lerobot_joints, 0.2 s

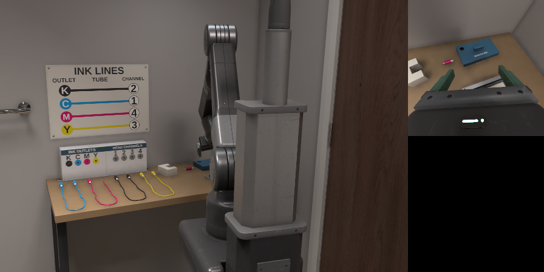R joints 9 44 87 75 -7 97, 676 -138 111, 74 -23 -63, -14 -97 19, 105. Torso joints 471. Base. Camera -938 379 569, 93 -28 -23, -28 -96 2
{"j1.pos": 8.6, "j2.pos": 43.9, "j3.pos": 87.4, "j4.pos": 75.0, "j5.pos": -7.2, "j6.pos": 96.5, "grip.pos": 96, "t1.pos": 470.9, "forward.pos": 0.0, "left.pos": 0.0, "turn_left.pos": 0.0}

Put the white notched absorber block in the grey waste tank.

{"j1.pos": 8.7, "j2.pos": 43.8, "j3.pos": 86.3, "j4.pos": 68.0, "j5.pos": 1.2, "j6.pos": 93.2, "grip.pos": 96, "t1.pos": 470.9, "forward.pos": 0.0, "left.pos": 0.0, "turn_left.pos": 0.0}
